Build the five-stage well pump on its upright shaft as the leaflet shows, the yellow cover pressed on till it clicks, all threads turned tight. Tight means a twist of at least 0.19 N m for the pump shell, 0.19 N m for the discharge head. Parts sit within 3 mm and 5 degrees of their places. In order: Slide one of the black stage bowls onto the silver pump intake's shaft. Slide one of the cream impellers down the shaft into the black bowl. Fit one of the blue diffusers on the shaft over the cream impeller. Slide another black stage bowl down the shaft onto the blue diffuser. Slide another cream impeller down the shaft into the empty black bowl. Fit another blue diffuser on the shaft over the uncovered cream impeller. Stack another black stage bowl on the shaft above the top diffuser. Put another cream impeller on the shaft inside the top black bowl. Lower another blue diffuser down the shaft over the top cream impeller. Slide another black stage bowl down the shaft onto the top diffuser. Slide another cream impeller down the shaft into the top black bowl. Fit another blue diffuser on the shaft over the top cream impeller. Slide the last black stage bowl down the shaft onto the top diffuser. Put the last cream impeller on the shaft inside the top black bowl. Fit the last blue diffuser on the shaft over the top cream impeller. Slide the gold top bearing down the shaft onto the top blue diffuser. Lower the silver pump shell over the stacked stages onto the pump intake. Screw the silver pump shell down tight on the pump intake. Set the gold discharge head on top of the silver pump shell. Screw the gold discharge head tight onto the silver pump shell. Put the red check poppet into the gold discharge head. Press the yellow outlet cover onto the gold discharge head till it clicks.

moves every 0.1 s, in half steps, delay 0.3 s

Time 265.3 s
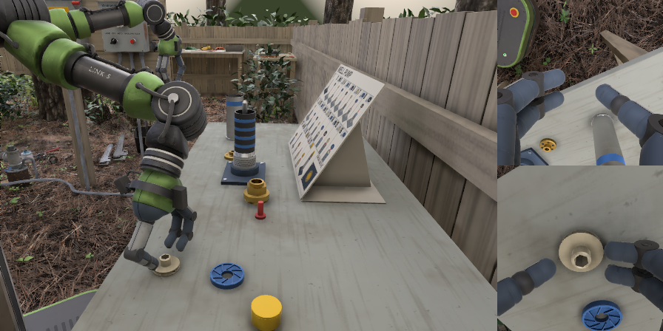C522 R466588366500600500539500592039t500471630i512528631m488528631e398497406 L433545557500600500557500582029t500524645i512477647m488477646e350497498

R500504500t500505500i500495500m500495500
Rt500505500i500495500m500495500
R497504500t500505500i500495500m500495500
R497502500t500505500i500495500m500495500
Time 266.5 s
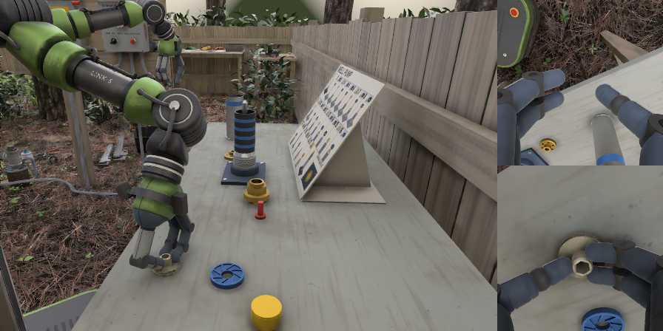C522 R466590366500600500540500592010t500486630i512513631m488513631e399497406 L433545557500600500557500582029t500524645i512477647m488477646e350497498

R519446549500484500500i500495497
R528444577500474500500
R537442597501468498500
R541442608501464498500
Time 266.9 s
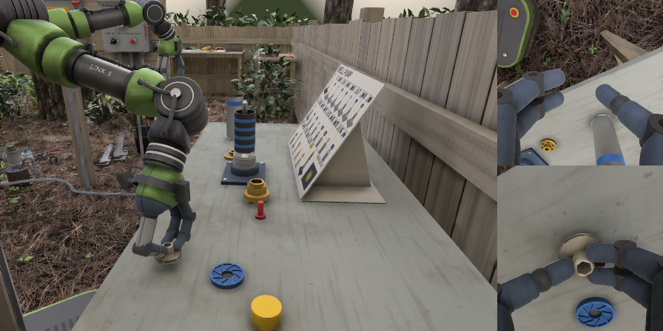C522 R467585368500600500537500593009t500487629i512513631m488513631e397497406 L433545557500600500557500582029t500524645i512477647m488477646e350497498

R543442612501462498500
R545442613502462501500
R545442613502462501500
R545440613502462501500
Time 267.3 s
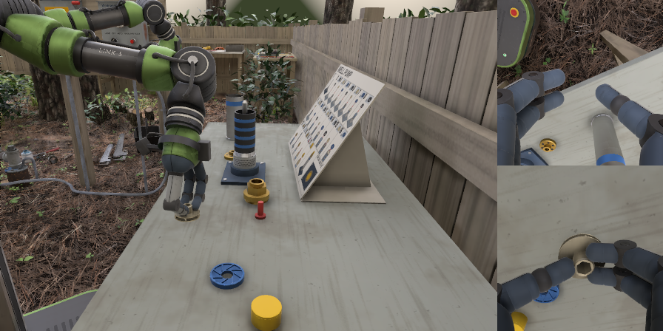C522 R473576383500600499521501598009t500487629i512513631m488513631e394497404 L433545557500600500557500582029t500524645i512477647m488477646e350497498

R542440614503462500500
R540438612503462500500
R537436613503462500500
R537434613502462501500
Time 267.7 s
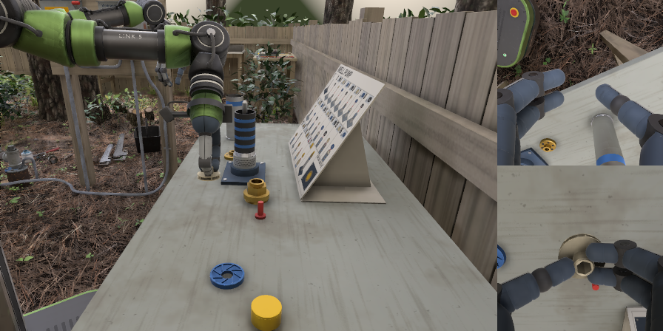C522 R482565405500600499496501600009t500487628i512513631m488513631e397497402 L433545557500600500557500582029t500524645i512477647m488477646e350497498

R537434613502462501500
R537436613500462500500t500504498
R537438613501462498500
R536440614501460498500
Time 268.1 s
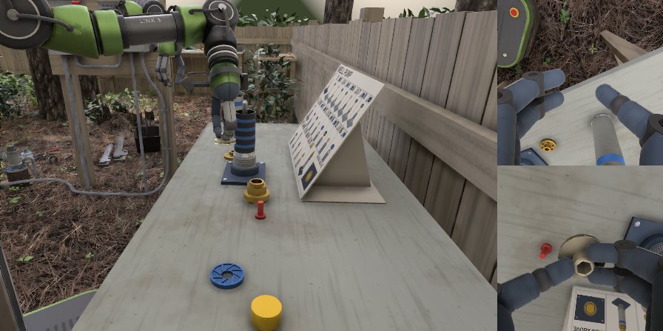C522 R488554425500600499473501596009t500487628i512513631m488513631e405497403 L433545557500600500557500582029t500524645i512477647m488477646e350497498

R536444614502460501500
R535450613502462501500
R534456607502464501500
R529470591501470498500
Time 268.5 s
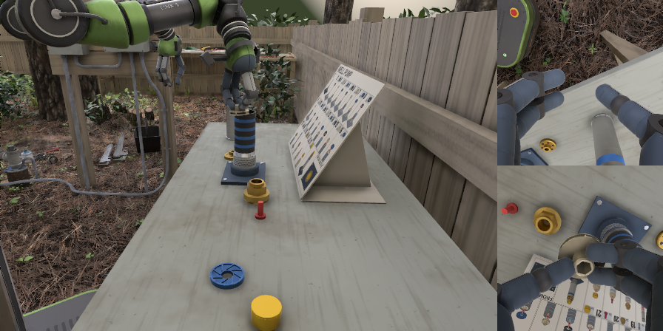C522 R495543445500600499451501587009t500487629i512513631m488513631e415497410 L433545557500600500557500582029t500524645i512477647m488477646e349497498

R522482572501476498500
R512492543
R505496519502492501500
hold
